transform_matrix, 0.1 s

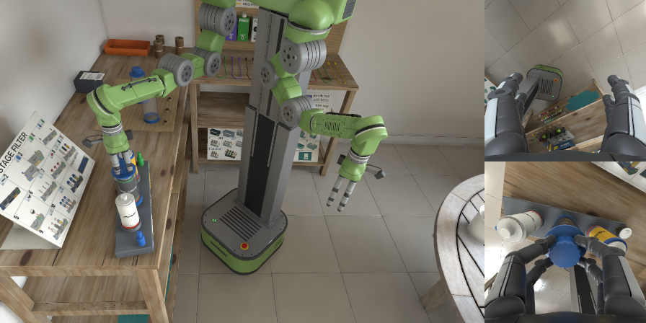R 634 -75 217, 0 0 -100, -33 -94 0, 26, tips 19 -21 146, 18 21 146, -18 23 146, -18 -23 146. L 181 511 221, 0 0 -100, 98 20 0, 126, tips 18 74 147, 18 -74 147, -18 -74 147, -18 74 147. Base. Camera 947 687 965, -57 -46 -68, -68 73 8
right matrix: 0.943 -0.333 0.004 0.634 -0.333 -0.943 0.003 -0.075 0.002 -0.004 -1.000 0.217; gripper: 0.026; thumb: 0.019 -0.021 0.146; index: 0.018 0.021 0.146; middle: -0.018 0.023 0.146; ring: -0.018 -0.023 0.146
left matrix: -0.195 0.981 -0.001 0.181 0.981 0.195 -0.004 0.511 -0.003 -0.002 -1.000 0.221; gripper: 0.126; thumb: 0.018 0.074 0.147; index: 0.018 -0.074 0.147; middle: -0.018 -0.074 0.147; ring: -0.018 0.074 0.147
base: 0.000 0.000 0.000

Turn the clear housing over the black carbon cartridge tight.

right matrix: 0.944 -0.331 0.002 0.632 -0.331 -0.944 0.002 -0.076 0.001 -0.003 -1.000 0.219; gripper: 0.013; thumb: 0.019 -0.020 0.145; index: 0.018 0.020 0.145; middle: -0.018 0.021 0.145; ring: -0.018 -0.021 0.145
left matrix: -0.195 0.981 0.000 0.180 0.981 0.195 -0.003 0.511 -0.003 -0.001 -1.000 0.221
